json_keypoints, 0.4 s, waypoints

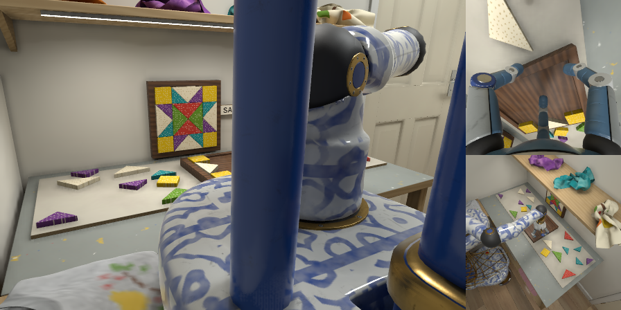R 502 -267 65, 1 1 -100, -61 80 0, 73, tips 0 -45 147, 38 22 147, -39 22 146. Base. Camera -238 275 339, 84 -45 -29, -47 -88 2
{"arm": {"points": [501.0, -267.5, 185.4, 529.9, -303.7, 65.3, 473.4, -229.7, 65.5], "thumb": [0.0, -44.5, 146.7], "index": [38.1, 22.2, 146.8], "middle": [-39.1, 22.5, 146.5]}, "base": [0.0, 0.0, 0.000]}

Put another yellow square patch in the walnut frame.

{"arm": {"points": [461.0, -409.7, 179.0, 476.1, -454.0, 59.0, 446.2, -365.4, 59.0], "thumb": [0.0, -44.7, 146.7], "index": [39.0, 21.7, 146.7], "middle": [-38.9, 22.2, 146.4]}}
